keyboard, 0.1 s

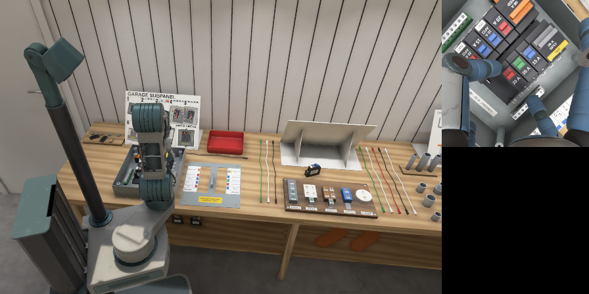R -293 1011 1100, -18 95 26, 98 21 -8, 55, tips 0 -38 157, 106 0 151, 0 37 157, -106 0 151. Base. Camera 1939, 1 65 76, 100 -1 0

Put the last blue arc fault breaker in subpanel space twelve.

> z3 index 3 0 -2 ring -4 0 -3
